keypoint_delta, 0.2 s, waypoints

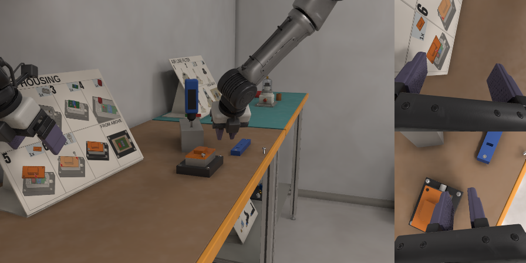R 76 249 1012, -11 77 62, 98 0 18, 25. L -318 191 713, 23 79 57, 92 0 -38, 94. Base. Camera 347, 0 24 97, 100 1 0

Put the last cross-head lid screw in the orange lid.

R527505533523499511525499497 L500500500 B500500500
